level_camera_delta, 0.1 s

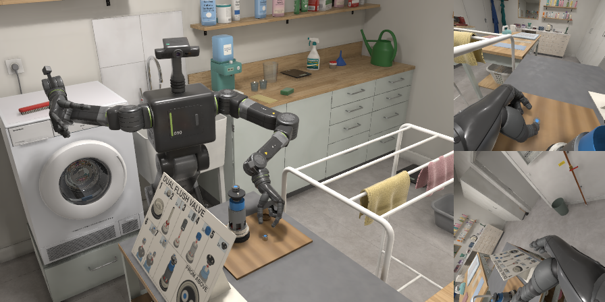R -533 487 1313, 90 22 -38, -44 37 -82, 96, tips 15 -12 123, 21 106 124, 4 106 125, -13 107 122, -28 104 102. L 115 834 1165, -29 75 -59, -90 0 44, 18, tips 15 -23 125, 15 -70 126, 6 -44 74, -10 -40 66, -21 -39 59. Base. Camera 902, -1 43 90, 100 3 0

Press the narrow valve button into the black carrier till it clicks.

R500500500 L500500500500500500499t500500500i500501499m499500500r500500500l501500500 B500500500
